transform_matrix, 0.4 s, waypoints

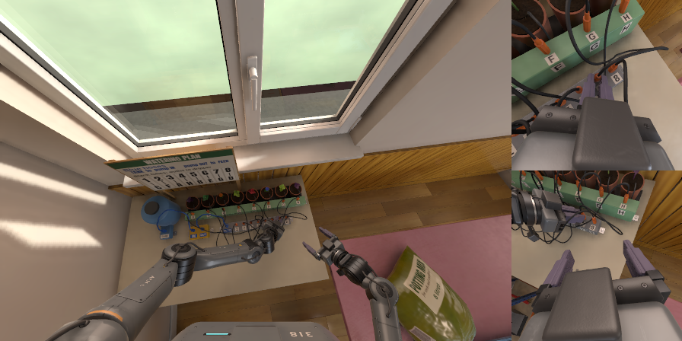R 255 -264 184, 54 42 -73, 61 -79 0, 94. L 349 -123 63, 56 -38 -73, -57 -82 -1, 11. Base. Head 0 66. Camera 219 0 1016, 41 0 -91, 0 -100 0
right matrix: 0.573 0.614 0.543 0.255 0.450 -0.789 0.418 -0.264 0.685 0.005 -0.728 0.184; gripper: 0.094
left matrix: 0.604 -0.567 0.561 0.349 -0.419 -0.824 -0.381 -0.123 0.678 -0.005 -0.735 0.063; gripper: 0.011
base: 0.000 0.000 0.000
head: 0.000 1.154

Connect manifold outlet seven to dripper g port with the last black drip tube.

right matrix: 0.573 0.614 0.543 0.254 0.449 -0.789 0.420 -0.264 0.686 0.003 -0.728 0.185
left matrix: 0.614 -0.574 0.542 0.345 -0.439 -0.819 -0.370 -0.118 0.656 -0.011 -0.754 0.047; gripper: 0.000
